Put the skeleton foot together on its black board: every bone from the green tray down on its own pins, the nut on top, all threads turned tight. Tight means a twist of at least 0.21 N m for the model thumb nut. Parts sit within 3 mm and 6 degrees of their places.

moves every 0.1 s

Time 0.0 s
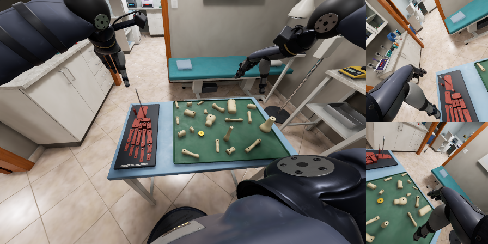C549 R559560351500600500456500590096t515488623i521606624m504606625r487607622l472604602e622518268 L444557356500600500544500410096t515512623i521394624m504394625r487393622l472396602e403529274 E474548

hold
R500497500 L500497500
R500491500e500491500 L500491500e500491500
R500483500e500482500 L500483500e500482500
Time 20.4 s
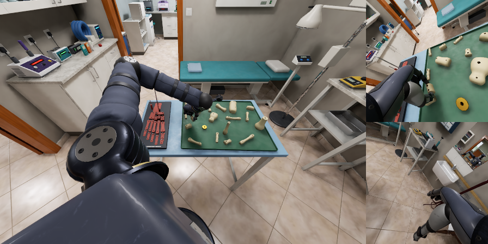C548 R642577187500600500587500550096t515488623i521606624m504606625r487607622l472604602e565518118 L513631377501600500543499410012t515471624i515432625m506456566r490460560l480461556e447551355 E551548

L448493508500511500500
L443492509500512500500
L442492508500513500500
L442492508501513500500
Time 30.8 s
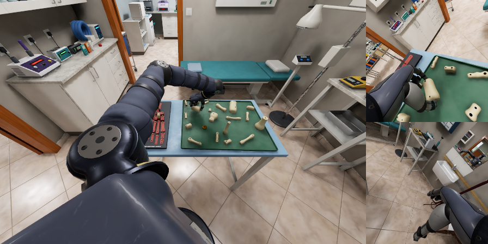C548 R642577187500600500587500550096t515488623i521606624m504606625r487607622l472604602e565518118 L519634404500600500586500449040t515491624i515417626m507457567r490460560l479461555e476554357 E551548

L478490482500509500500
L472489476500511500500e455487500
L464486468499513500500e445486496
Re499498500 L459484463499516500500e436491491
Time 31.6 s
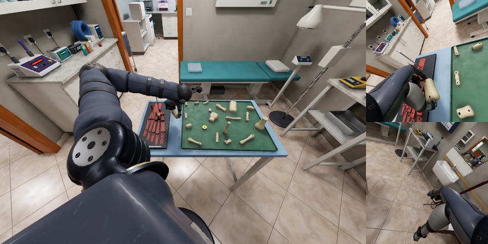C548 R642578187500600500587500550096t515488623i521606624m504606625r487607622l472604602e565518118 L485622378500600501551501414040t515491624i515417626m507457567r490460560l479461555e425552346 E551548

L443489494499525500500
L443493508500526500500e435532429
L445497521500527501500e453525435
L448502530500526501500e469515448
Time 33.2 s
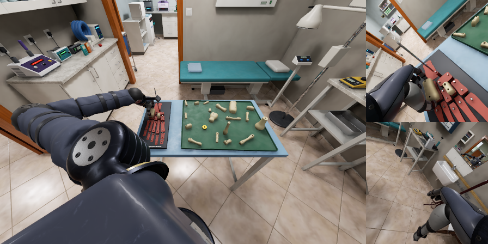C548 R642577187500600500587500550096t515488623i521606624m504606625r487607622l472604602e565518118 L448633392500600501493501400040t515491624i515417626m507457567r490460560l479461555e393566309 E551548

L500504499
L500503500
L501503500
hold
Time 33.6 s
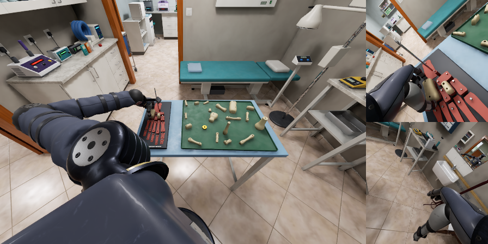C548 R642577187500600500587500550096t515488623i521606624m504606625r487607622l472604602e565518118 L448635392500600501494501400039t515491624i515417626m507457567r490460560l479461555e393566310 E551548

L500500500
hold
hold
L500501500t500494500i500506500l500501501e500504499
L500503500t500498500i500502500l500500501
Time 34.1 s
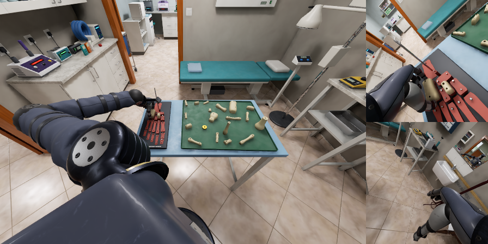C548 R642577187500600500587500550096t515488623i521606624m504606625r487607622l472604602e565518118 L448635392500600501493501400040t515491624i515417626m507457567r490460560l479461555e393566310 E551548

Lt500501500i500499500l500499500
Lt500502500i500498500l500499500
Lt500503500i500497500
L500499500
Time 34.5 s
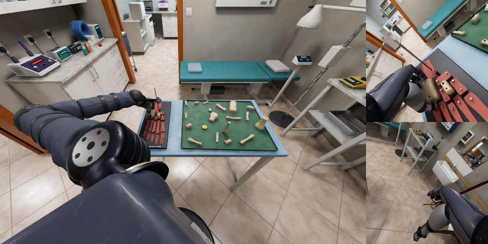C548 R642577187500600500587500550096t515488623i521606624m504606625r487607622l472604602e565518118 L448635392500600501493501400044t515494624i515414626m507457567r490460560l479461555e393567310 E551548

L500494499t500501500i500498500m500500501r500500501
L500489499m500500504r500500503l500500502
L501487499m500500505
L502486500500501500500m500500505r500499503
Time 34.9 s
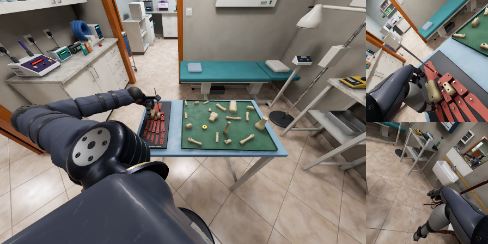C548 R642577187500600500587500550096t515488623i521606624m504606625r487607622l472604602e565518118 L449631392500600501493501400045t515494624i515413626m507457571r490460563l478461557e393566309 E551548

L509487498500504500500r500499503l501500502
L517488494500508500500m500500502r500500502
L526489490500513500500r500500502
L533489487499517500500l500500501e503497507
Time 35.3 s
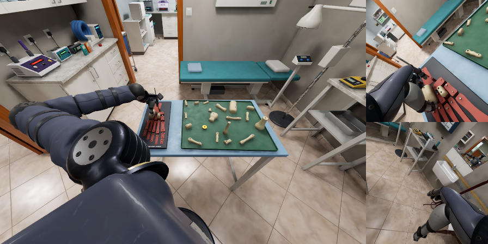C548 R642577187500600500587500550096t515488623i521606624m504606625r487607622l472604602e565518118 L455626390500600501482501402045t515494624i515413626m507457574r490460565l479461559e393564310 E551548

L542488485499521500500r500500501e505498511
L549488482500525500500e508496516
L552492480500526500500
L553498480499526500500
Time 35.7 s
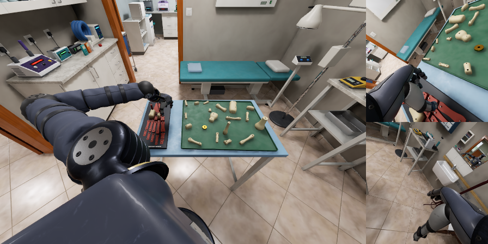C548 R642577187500600500587500550096t515488623i521606624m504606625r487607622l472604602e565518119 L478622381500600501445501416045t515494624i515413626m506457574r490460566l479461560e396562316 E551548

L554505481499527500500
L553512481500527500500
L550515481500525499500
L545517482499523499500
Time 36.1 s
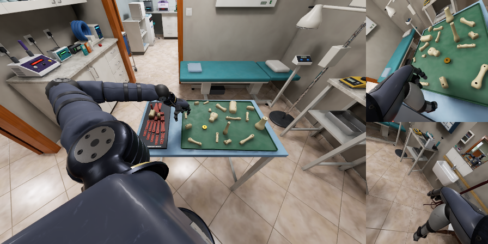C548 R642577187500600500587500550096t515488623i521606624m504606625r487607622l472604602e565518118 L500627373500600500418500443045t515494624i515413626m506457574r490460566l479461560e406557330 E551548

L532519488499516500500
L517519493500508500500
L506512497500503499500
L500504499500501499500
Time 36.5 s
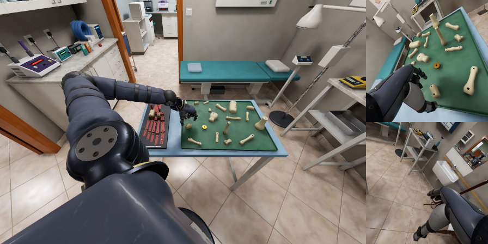C548 R642577187500600500587500550096t515488623i521606624m504606625r487607622l472604602e565518118 L507633370500600500411500453045t515494624i515413626m506457574r490460566l479461560e414556338 E551548

hold
hold
Lt500496500i500503500
Lt500495500i500504500
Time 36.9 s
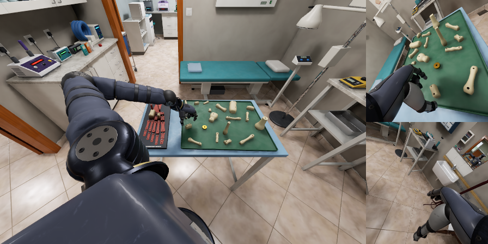C548 R642577187500600500587500550096t515488623i521606624m504606625r487607622l472604602e565518118 L507633370500600500411500454044t515494624i515413626m506457574r490460566l479461560e414556338 E551548

hold
Lt500496500i500504500
Lt500496500i500504500
Lt500496500i500504500
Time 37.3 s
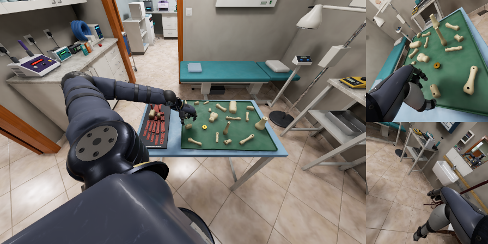C548 R642577187500600500587500550096t515488623i521606624m504606625r487607622l472604602e565518118 L507633370500600500411500453035t515487624i515419626m506457574r490460566l479461560e414556338 E551548

Lt500499500i500502500
Lt501495499i501506499m500500498r500500499l500500499
Lt501500500i500502500m500499500r500500501l501500500
Lt500495500i500506500m500500499r500500499l500500499
L500501500t500501500i500497500m500500501r500500501l500500501
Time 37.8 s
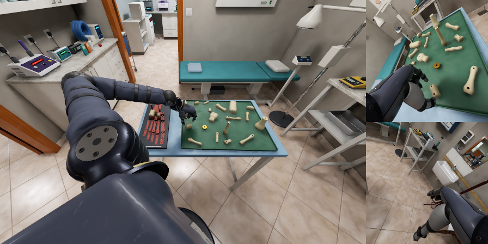C548 R642577187500600500587500550096t515488623i521606624m504606625r487607622l472604602e565518118 L507633370500600500411500453030t515484624i515423625m506456573r490460566l479461559e414556338 E551548

L500506500i500497500
L500511500
L501513501
L500512500
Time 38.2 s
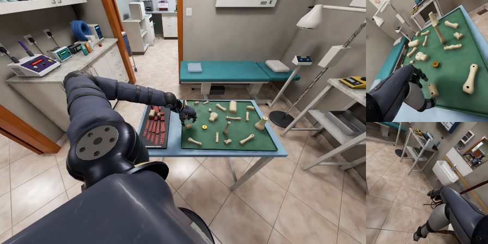C548 R642577187500600500587500550096t515488623i521606624m504606625r487607622l472604602e565518118 L507637370500600500411500453031t515485624i515421625m506457574r490460566l478461560e415556339 E551548

L500510500
L500508500
L500505500
hold
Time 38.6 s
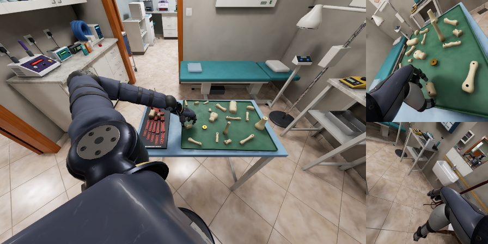C548 R642577187500600500587500550096t515488623i521606624m504606625r487607622l472604602e565518118 L507640371500600500411500454031t515485624i515421625m506457574r490460566l478461560e417556340 E551548

hold
hold
Lt500495501i500505500
hold
Lt500495500i500505500
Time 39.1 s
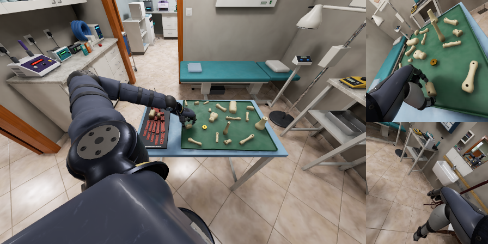C548 R642577187500600500587500550096t515488623i521606624m504606625r487607622l472604602e565518118 L507640370500600500411500453025t515481625i515425626m506457574r490460566l478461560e417556340 E551548

Lt500495500i500505500
Lt500495500i500505500
Lt500499500i500501500
Lt500496499i500505499m500500499r500500498l501500498
Lt500494498i500507498m500500497r500500497l501500497
Lt500492498i500509498
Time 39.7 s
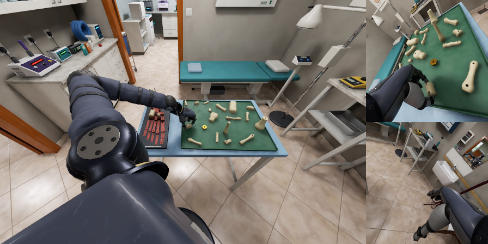C548 R642577187500600500587500550096t515488623i521606624m504606625r487607622l472604602e565518118 L507640370500600500411500453022t515479624i515428625m507457572r490460564l479461558e417556340 E551548

Lt500492499i501508499m500500497r500500497l501500497
Lm500500497r500500497
Lm500500497l500500498
Lm500500497r500500497l500500498
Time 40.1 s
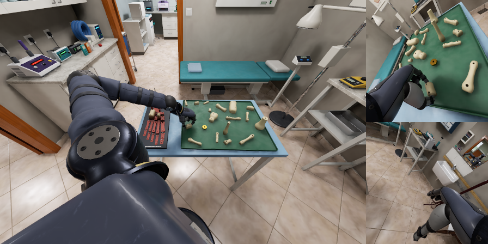C548 R642577187500600500587500550096t515488623i521606624m504606625r487607622l472604602e565518118 L507640370500600500412500453022t515479624i515428625m507457568r490460561l479461555e417556340 E551548

Ll501501501
Ll501500501
Ll501500501
Ll501500501
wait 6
L500494500
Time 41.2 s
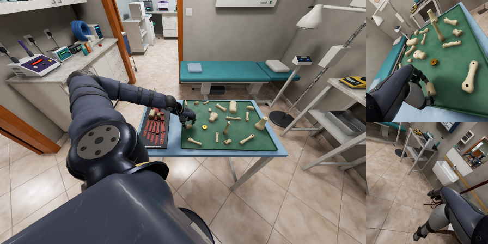C548 R642577187500600500587500550096t515488623i521606624m504606625r487607622l472604602e565518118 L507640370500600500411500453022t515479624i515428625m507457567r490460560l480461556e417556340 E551548

L500489500
L499486500500501500500
L498486501500503500500
L494490502500508500500
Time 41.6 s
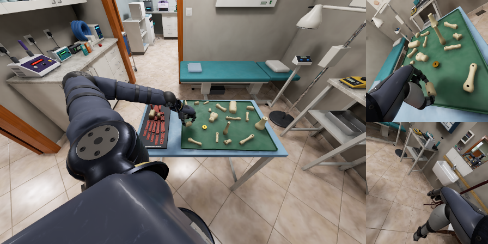C548 R642577187500600500587500550096t515488623i521606624m504606625r487607622l472604602e565518119 L506635371500600500410500457022t515479624i515428625m507457567r490460560l480461556e414556339 E551548

L490493504500514500500
L486496505500519500500
L483496506500523500500
L482496506500525500500
